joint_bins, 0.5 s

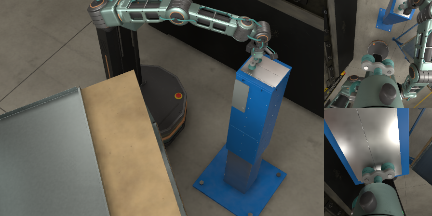R joints 113 -21 4 35 -17 -76 36, 691 10 1079, -1 -1 -100, 0 -100 1, 40. L joints 165 3 14 73 -64 -97 77, 459 128 1422, 0 0 -100, 0 -100 0, 40. Torso joints 722. Camera 1238 -1261 2709, -37 43 -82, 79 61 -3

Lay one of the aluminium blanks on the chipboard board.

124 127 126 127 129 132 127 255 128 128 128 128 128 128 128 255 128
